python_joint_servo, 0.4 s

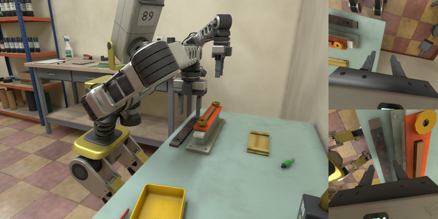R joints 122 24 -92 116 -59 87 6, 300 -38 915, 0 0 -100, 100 -9 0, 53. L joints 133 46 -98 100 -56 107 -129, 373 201 1018, 0 0 -100, 11 99 0, 42. Torso joints 226. Base. Camera 466 -777 1197, -32 89 -34, 94 33 -1
right.servo_j([2.133, 0.422, -1.613, 2.030, -1.024, 1.518, 0.103])
right.gripper.move(0.053)
left.servo_j([2.328, 0.799, -1.711, 1.747, -0.971, 1.870, -2.250])
left.gripper.move(0.042)
torso.move(0.226)
base.move(0.000, 0.000, 0.000)

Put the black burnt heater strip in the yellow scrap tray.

right.servo_j([2.070, 0.420, -1.669, 2.089, -1.117, 1.447, 0.140])
